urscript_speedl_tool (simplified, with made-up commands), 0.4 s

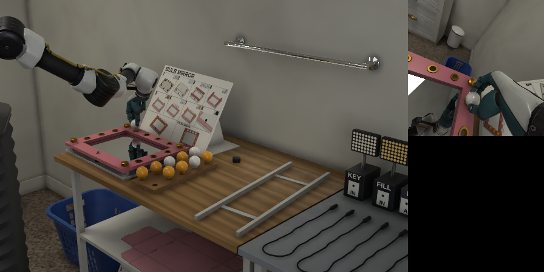R -282 696 2135, -1 100 0, -47 0 88, 26, tips 15 24 124, 25 64 125, 5 67 126, -10 42 56, -22 41 51. Base. Camera 779, 0 34 94, 100 1 0

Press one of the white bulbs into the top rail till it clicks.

speedl(in_tool([0.002, 0.000, -0.002, 0.00, 0.00, 0.00]), a=5)
rq_move(174)
set_thumb([-0.012, -0.111, 0.045])
set_index([0.011, 0.056, 0.018])
set_middle([0.000, 0.060, 0.024])
set_ring([0.000, 0.000, 0.000])
set_little([0.000, 0.000, 0.000])
set_base([0.000, 0.000, 0.000])
